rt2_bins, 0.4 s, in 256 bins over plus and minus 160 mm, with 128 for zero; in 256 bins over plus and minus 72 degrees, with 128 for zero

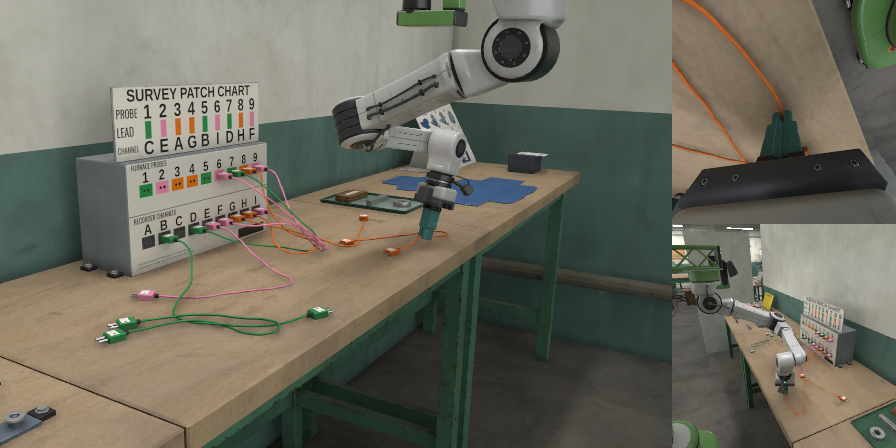R 613 -294 30, 11 24 -96, -91 42 0, 3. Base. Camera -16 1195 449, 50 -83 -24, -86 -52 2

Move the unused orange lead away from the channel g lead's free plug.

0 127 127 121 128 128 129 255 128 128 128
